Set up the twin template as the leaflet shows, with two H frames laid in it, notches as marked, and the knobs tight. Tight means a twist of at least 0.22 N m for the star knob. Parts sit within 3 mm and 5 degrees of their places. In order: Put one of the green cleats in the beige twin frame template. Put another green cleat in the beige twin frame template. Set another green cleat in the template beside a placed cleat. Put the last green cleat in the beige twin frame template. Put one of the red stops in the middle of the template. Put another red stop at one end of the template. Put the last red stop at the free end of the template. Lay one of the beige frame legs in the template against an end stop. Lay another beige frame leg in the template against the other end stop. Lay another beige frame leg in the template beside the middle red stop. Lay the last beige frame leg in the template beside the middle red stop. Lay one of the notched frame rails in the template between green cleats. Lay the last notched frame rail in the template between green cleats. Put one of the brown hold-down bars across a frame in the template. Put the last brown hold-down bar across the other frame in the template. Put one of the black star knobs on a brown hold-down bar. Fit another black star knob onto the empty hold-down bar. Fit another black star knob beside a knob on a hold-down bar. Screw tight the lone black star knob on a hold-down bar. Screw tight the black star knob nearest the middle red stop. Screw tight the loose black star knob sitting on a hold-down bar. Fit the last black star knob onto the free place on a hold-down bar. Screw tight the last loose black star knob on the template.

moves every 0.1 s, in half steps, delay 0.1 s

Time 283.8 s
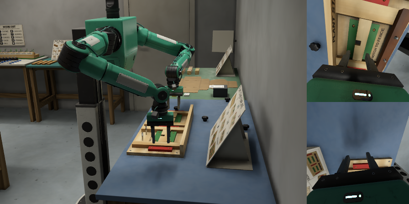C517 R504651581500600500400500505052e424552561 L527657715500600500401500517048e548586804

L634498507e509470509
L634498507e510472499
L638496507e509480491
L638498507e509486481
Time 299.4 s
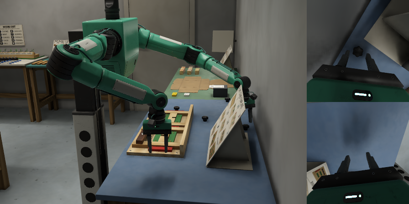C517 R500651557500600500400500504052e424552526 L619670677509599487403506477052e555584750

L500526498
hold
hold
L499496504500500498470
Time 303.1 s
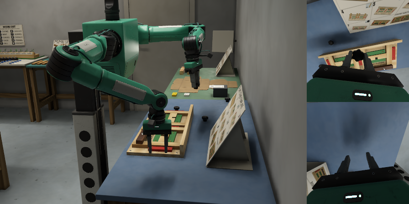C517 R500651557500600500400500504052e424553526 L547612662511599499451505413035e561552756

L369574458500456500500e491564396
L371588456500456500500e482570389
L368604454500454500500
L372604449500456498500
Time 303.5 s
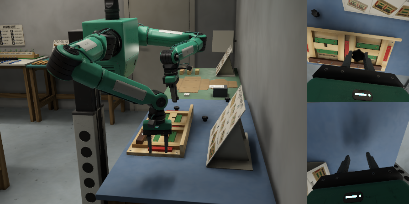C517 R500651557500600500400500504052e425552526 L520628653511599503481506402035e559563734

L371604447499456496500
L375594445499456496500
L386574447499458496500
L398556452499464496500e429558415
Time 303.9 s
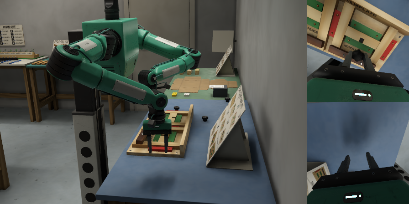C517 R500651557500600500400500504052e424552526 L494649641512599508513507401035e548583711

L429532468500476498500e449532442
L461514483498486498500
L485504496498494500500
hold
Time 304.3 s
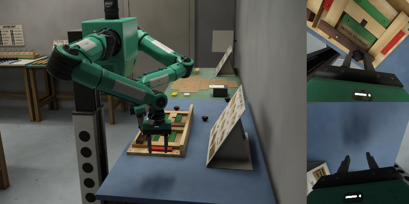C517 R500651557500600500400500504052e425552526 L481656634513599510529506405035e536591698

hold
hold
hold
hold
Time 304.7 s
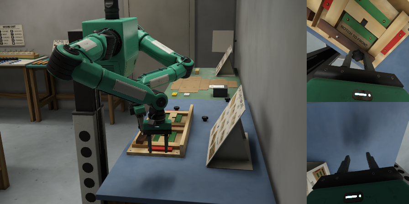C517 R500651557500600500400500504052e425552526 L481656634512599510529506405035e536592698

L498500502
L498504502
L498508502
L498510502
L499510504
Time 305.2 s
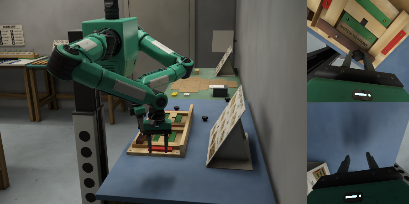C517 R500651557500600500400500504052e425552526 L481657634512599510529506405035e536592698

L499508504
L498508502
Le494514503
L498502502500500500514
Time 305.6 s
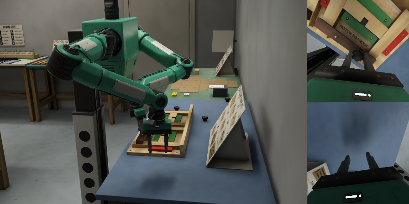C517 R500651557500600500400500504052e425552526 L481659635512599510529506405035e536593698

hold
L498500502
hold
hold
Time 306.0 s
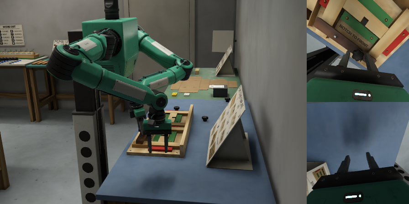C517 R500651557500600500400500504052e425552526 L481659634512599510529506405049e535595698

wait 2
L500496502
L500492502
L498488502
L498486502
L498482502
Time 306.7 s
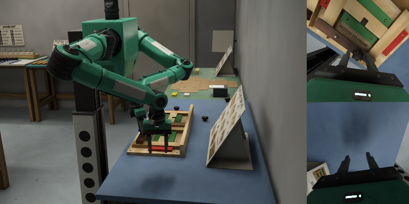C517 R500651557500600500400500504052e425552526 L481658635512599510529506405049e535595698

L498480502
L498480502500500500504
R501498510 L499482504
R507498523 L503482510
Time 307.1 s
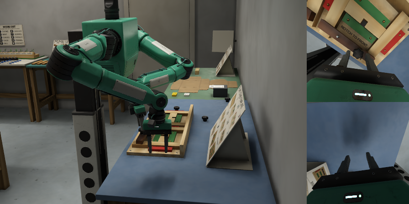C517 R500651557500600500400500504052e425552526 L481655634512599510529506405053e536593698

R520498554500498500500 L520484529500502500500
R534498582500496500500 L540484553498504500500
R546498609500494500500 L562488580498506502500
R549498620500494500500 L576494598499506504500
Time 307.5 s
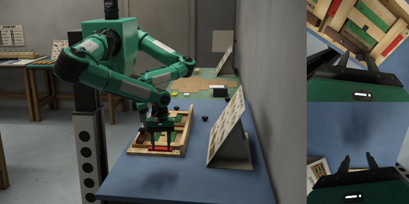C517 R504651567500600500400500502052e433555525 L485651640512599509528506404053e540592704

R550498624500494500500e621538511 L582498608500506502500e558472625
R550498624500494500500e628536520 L582498610500508502500e551464630
R550498622500494498500e629538530 L582498606500508502500e539462636
R547498621e627540543 L582500606500508502500e528464641
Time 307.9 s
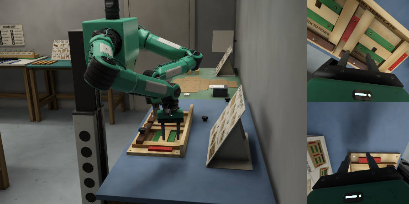C517 R516651592499600500400499498052e458563528 L502651661511599508523505403053e552586730

R550498622500496500500e629538553 L582498608500508502500e519458647
R552498624502494500500e626538565 L582498610500506502500e506454647
R550498626502492500500e621534574 L584498609499506504500e492452646
R548498623500494500500 L582500608499508504500e480452642
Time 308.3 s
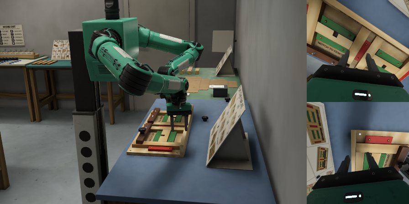C517 R526651617500600500400500494052e485571538 L520651684509599507517505402053e556578761

R550496622500494498500 L582498608500508502500e469454636
R550496622500494498500 L582498608500508502500e459456627
R548498623500494498500 L584498607498506502500e452456616
R550500622502494500500 L584500607498506502500
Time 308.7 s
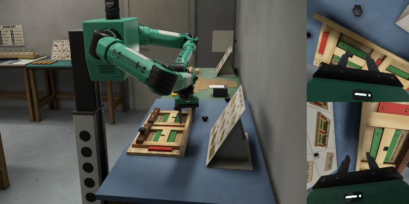C517 R537651643500600499401500489052e508577557 L538651706507600506511505401053e550568790

R549500620502494500500 L582498606498508502500
R549502618 L583498603500508502500
R549508620500494498500 L583498605500508500500e449470568
R549516618500494498500 L583498603498508500500
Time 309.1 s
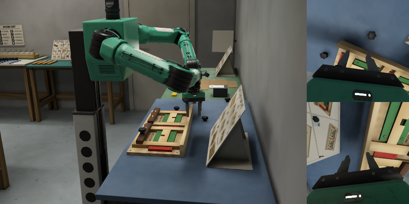C517 R548652669499600500401499486052e524581580 L556651729505600504506504400053e538561811

R549526618502494498500 L583500603498508502500
R549534618502494498500 L583504603500506502500
R549540616502494498500 L583510603500508502500e475494524
R546540609502494498500 L581518602498508500500e484498514
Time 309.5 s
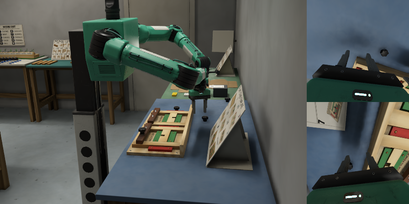C517 R559657694500600499402499481052e532585607 L574652752504600503500503400053e528557822

R539536589 L583524603498508500500e495502505
R528528567500496498500 L583530603500508502500
R517516534 L585530603500508502500
R508508511 L583534601500508500500
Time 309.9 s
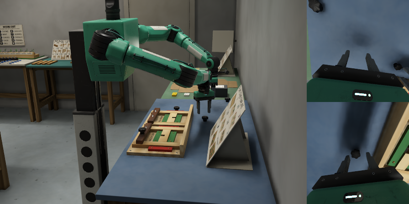C517 R567665715500600499402499478052e532589630 L592657774502600501494501400053e526557824

L583532601500508500500
R497500496502500500500 L581528600500506500500e539532458
L576522596498506500500
L568516583498506500500
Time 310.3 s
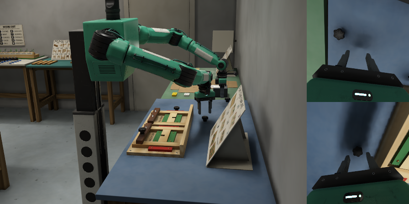C517 R568666716500600499403500478052e532589633 L610664796500600500489501401053e531563819

L544510554500506500500
L522504527
L507498509
hold
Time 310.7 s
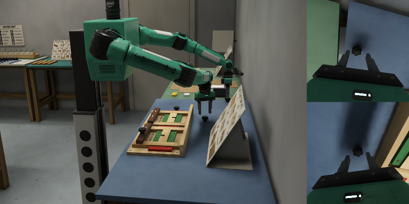C517 R568666716500600500403500478052e532589633 L620667810499600499485499401053e537569811

hold
hold
hold
hold
L495496495
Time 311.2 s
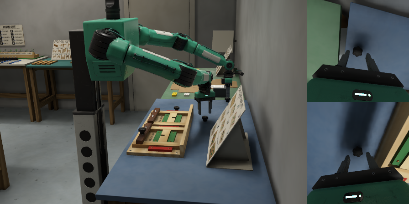C517 R568666716500600500403500478052e532589633 L621667810500600500486500401053e537570811

R495498495 L497496492
hold
hold
hold
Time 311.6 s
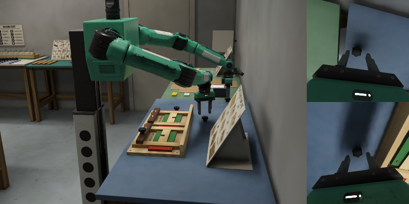C517 R568666716500600500403500478052e532589632 L621667809500600500486500401053e537569811

R501508494 L496506501
R503520492500502500500 L495518505
R501534492 L494532503500502500500
R497538496 L496536501
